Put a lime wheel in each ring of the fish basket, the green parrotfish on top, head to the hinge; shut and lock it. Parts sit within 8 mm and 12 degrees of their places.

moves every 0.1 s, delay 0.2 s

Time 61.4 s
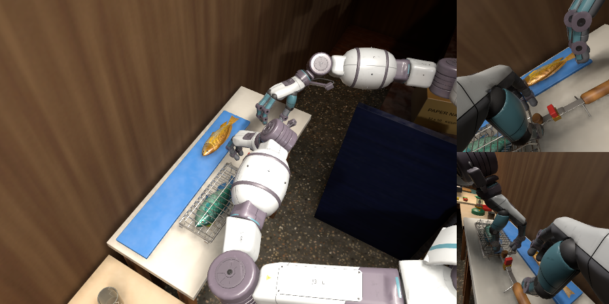C552 R540757489472588462411462477045t521525653i534591654m509591654e689719502 L518772456503600504585500447041t522473653i530412655m506411654e507722326

L500465486
L500475490
L500483494i500499500
L500492497
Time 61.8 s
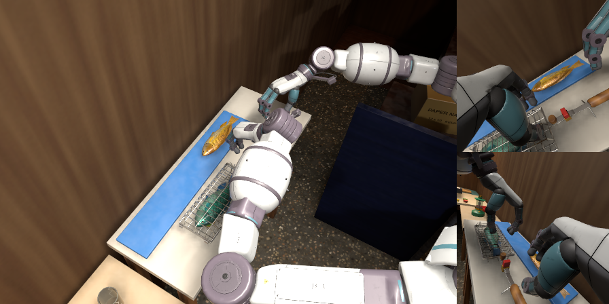C552 R541754491472588462410462477045t521525653i534591654m509591654e690717503 L518756449502600504585500447042t522473653i530412654m506410654e504715322

hold
hold
hold
hold
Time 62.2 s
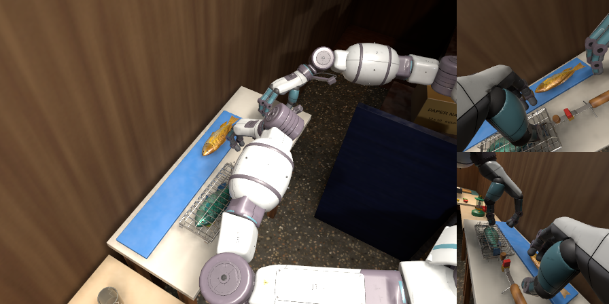C552 R541754491472588462410462477045t521525653i534591654m509591654e690717503 L518751448503600504585500447043t522474653i530411654m506410654e503713321

hold
hold
hold
hold
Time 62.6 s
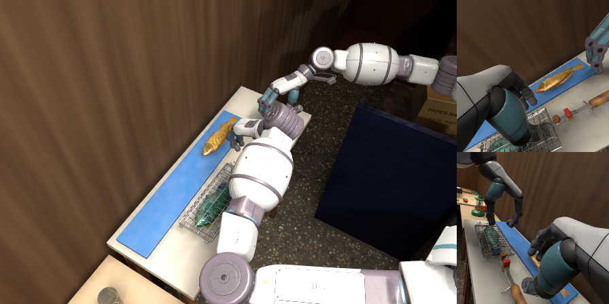C552 R541754491472588462410462477045t521525653i534591654m509591654e690717503 L518751448503600504585500447043t522474653i530411654m506410654e503713321

hold
hold
hold
hold
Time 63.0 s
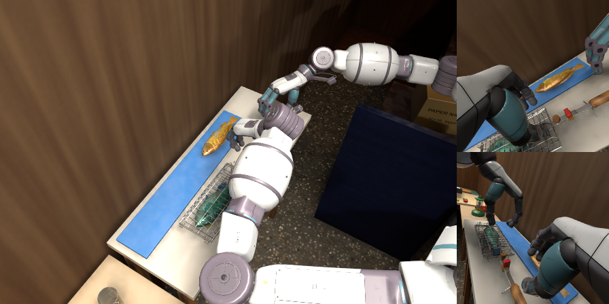C552 R541754491472588462410462477045t521525653i534591654m509591654e690717503 L518751448503600504585500447043t522474653i530411654m506410654e503713321

done
